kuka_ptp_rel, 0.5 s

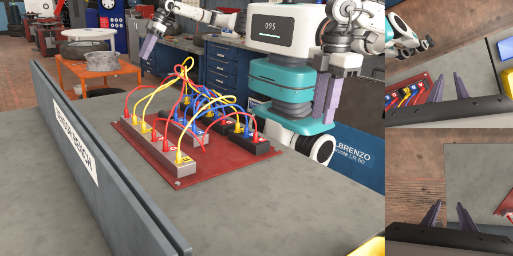R joints 101 105 -86 111 -94 77 14, 401 -551 1052, 48 -7 -88, 14 99 0, 50. L joints 112 86 -93 122 102 -105 -156, 331 389 1049, 0 0 -100, 24 97 0, 30. Torso joints 385. Base. Camera 1006 834 1342, -49 -77 -41, -84 54 1

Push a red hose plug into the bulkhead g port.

END
